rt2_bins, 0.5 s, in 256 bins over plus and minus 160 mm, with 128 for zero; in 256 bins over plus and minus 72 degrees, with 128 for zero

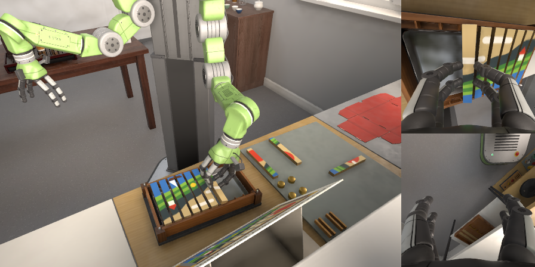R 349 -386 235, 0 0 -100, 0 100 0, 126, tips 18 -74 147, 18 74 147, -18 74 147, -18 -74 147. L 441 284 72, 22 -27 -94, 59 -73 35, 17, tips 19 17 146, 18 -17 146, -18 -17 146, -18 17 146. Base. Camera 1009 426 721, -75 -24 -61, -28 96 -3

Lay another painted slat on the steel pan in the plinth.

0 128 128 128 128 128 128 0 128 128 128 128 128 128 128 128 128 128 128 128 128 128 127 128 128 128 207 128 136 130 128 118 131 128 118 131 128 138 131 128 128 128
